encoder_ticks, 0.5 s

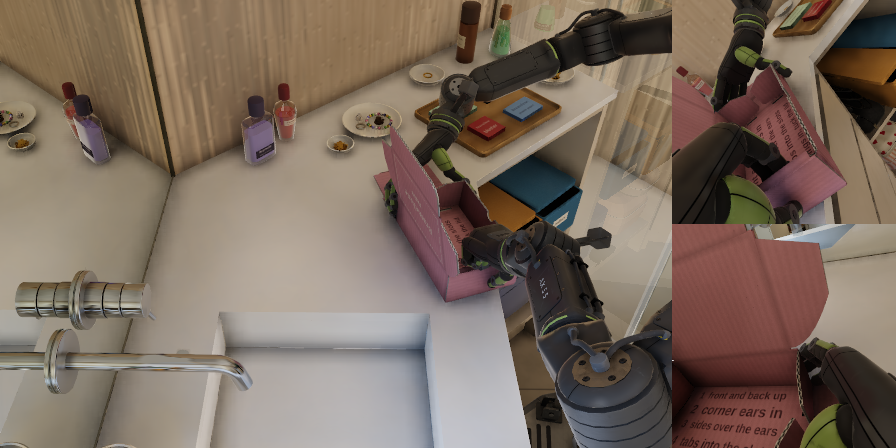R joints 38 50 -59 85 124 -44 -12, 456 -131 886, -37 74 -56, 90 44 -2, 96, tips 12 -25 115, 22 123 112, 5 122 117, -12 114 118, -27 110 99. L joints 73 44 -106 125 33 -37 42, 356 29 884, 7 -10 -99, -47 87 -13, 7, tips 16 -37 123, 24 -58 125, 6 -58 124, -10 -43 57, -22 -42 51. Torso joints 469. Base. Camera 456 831 1715, 13 -72 -68, -98 -18 0
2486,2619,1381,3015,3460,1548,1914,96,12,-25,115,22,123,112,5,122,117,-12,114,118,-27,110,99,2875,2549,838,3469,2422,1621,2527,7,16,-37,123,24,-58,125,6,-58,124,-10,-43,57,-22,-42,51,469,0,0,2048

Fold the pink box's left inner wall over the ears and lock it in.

2487,2617,1380,3013,3460,1547,1915,96,12,-25,116,22,122,113,4,121,117,-12,114,118,-28,111,98,2845,2547,836,3447,2398,1635,2532,0,16,-44,122,23,-55,124,6,-57,124,-10,-43,56,-22,-42,51,469,0,0,2048
